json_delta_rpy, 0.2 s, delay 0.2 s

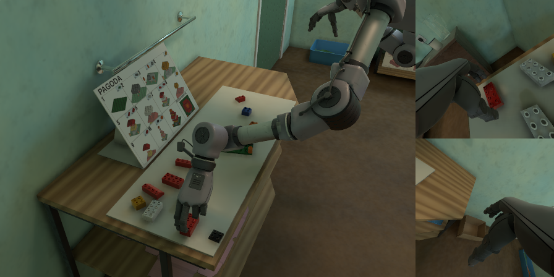R 401 -303 993, 1 -10 -100, 100 1 1, 96, tips 15 -12 123, 26 105 124, 5 106 125, -16 106 122, -40 102 103. L 243 739 815, 0 0 -100, 31 -95 0, 79, tips 15 0 124, 25 -94 125, 5 -94 125, -11 -40 66, -27 -38 59. Base. Camera -246 1243 1583, 52 -62 -59, -76 -64 0

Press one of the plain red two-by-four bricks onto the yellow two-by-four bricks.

{"left": {"position": {"x": -1.1, "y": 1.0, "z": -12.4}, "grip": 0.70, "thumb": {"thumb_x": 0.0, "thumb_y": -2.0, "thumb_z": 0.0}, "index": {"index_x": -1.0, "index_y": 2.0, "index_z": 0.0}, "middle": {"middle_x": 0.0, "middle_y": 2.0, "middle_z": 0.0}}}
